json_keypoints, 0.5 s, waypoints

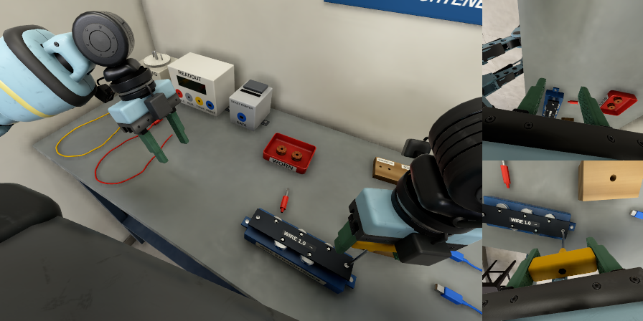R 347 -113 152, -1 1 -100, 26 -97 -1, 75. L 417 273 158, -7 -33 -94, 98 -17 -1, 54. Base. Camera 174 27 484, 61 23 -76, 36 -93 0
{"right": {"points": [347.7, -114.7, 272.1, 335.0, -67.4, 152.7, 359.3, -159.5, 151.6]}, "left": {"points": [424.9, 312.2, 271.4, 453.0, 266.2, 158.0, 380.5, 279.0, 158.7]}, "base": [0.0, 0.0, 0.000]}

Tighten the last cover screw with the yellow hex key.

{"right": {"points": [349.0, -113.6, 271.8, 305.7, -107.4, 152.4, 388.8, -119.2, 151.2]}, "left": {"points": [424.8, 312.1, 271.0, 452.9, 266.2, 157.6, 380.4, 279.0, 158.4]}, "base": [-0.1, 0.0, 0.000]}
